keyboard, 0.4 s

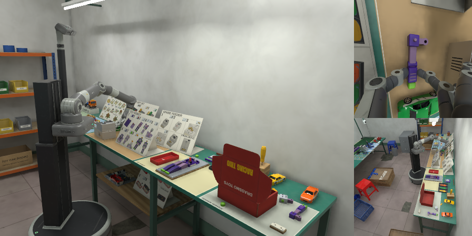R -463 727 2391, -15 93 -33, -77 -32 -56, 19, tips 0 -23 175, 30 119 162, 0 20 177, -30 116 165. Base. Camera 1558, 1 24 97, 100 -3 0

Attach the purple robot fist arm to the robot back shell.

> r11 x15 index 0 -6 4 ring 0 -9 6
